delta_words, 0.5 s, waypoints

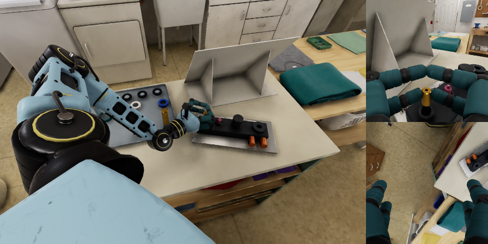R 476 110 133, 0 100 0, -69 0 72, 112, tips 19 -66 131, 19 66 131, -19 66 131, -19 -66 131. L 94 478 436, 76 5 65, 65 0 -76, 0, tips 18 6 108, 19 -7 109, -19 -13 108, -19 12 109. Base. Head 46 52. Camera 598, 0 79 61, 100 0 0

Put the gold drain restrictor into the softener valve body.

R right 0 L left 1 down 18 away 1 tipaway 3 tipright 3t500499499i500501499m500503498r500497498 B500500500 E500500
